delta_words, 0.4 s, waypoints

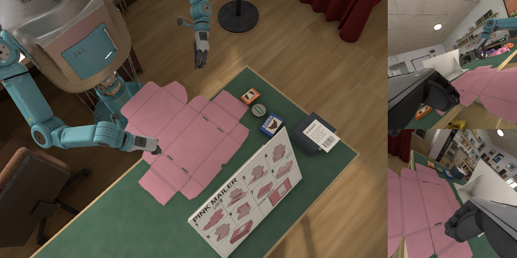R -246 1042 343, 1 100 1, 100 -1 -9, 0, tips 14 38 123, 21 48 125, 4 49 125. L -75 1046 711, -23 82 -53, -33 44 83, 0, tips 15 -41 124, 21 -51 125, 4 -49 125. Base. Camera 1949, -8 92 37, 100 9 0

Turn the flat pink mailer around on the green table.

R right 53 down 8 near 6 tipnear 2 ccw 10 tipright 4t500503499i500502500m500500500 L left 26 down 17 near 34 tipnear 14 cw 18 tipright 11t501497499i500503499m500500500 B500500500
